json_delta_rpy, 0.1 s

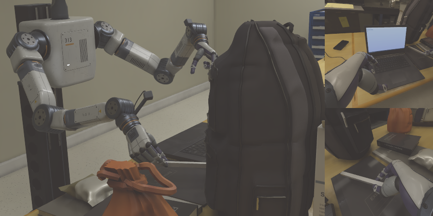R 792 -342 816, 57 34 -75, 51 -86 0, 3, tips 16 32 124, 16 55 125, 6 45 63, -10 43 56, -22 41 51. L 630 164 985, 0 -65 -76, -100 0 0, 39, tips 16 -9 125, 15 -84 125, 6 -44 74, -10 -41 66, -21 -40 60. Base. Camera 1552 -1428 1343, -55 79 -26, 82 57 -3

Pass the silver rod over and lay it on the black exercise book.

{"right": {"position": {"x": 0.0, "y": 0.4, "z": -2.5}, "grip": 0.00}}
